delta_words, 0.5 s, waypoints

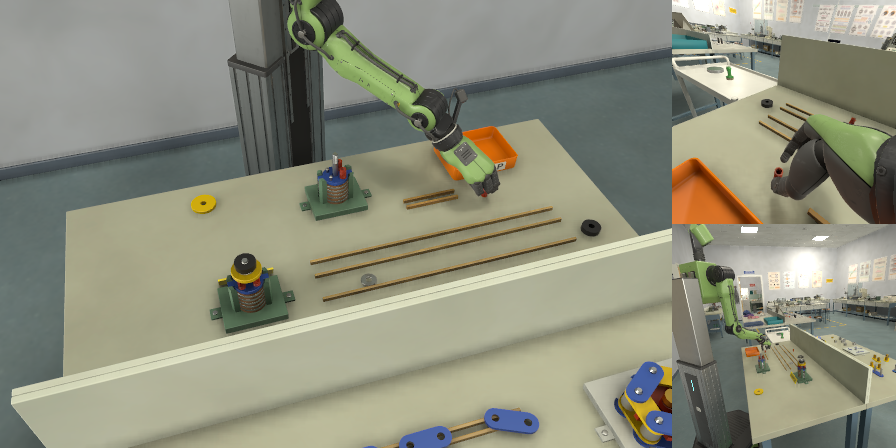R 312 911 993, 35 91 24, 55 0 -83, 14, tips 15 27 124, 16 67 125, 6 44 74, -10 40 66. Base. Camera 1749, -1 72 69, 100 1 0

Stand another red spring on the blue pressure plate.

R right 1 down 13 cw 1 close 1t500503500i500498500m501500499r500500500 B500500500
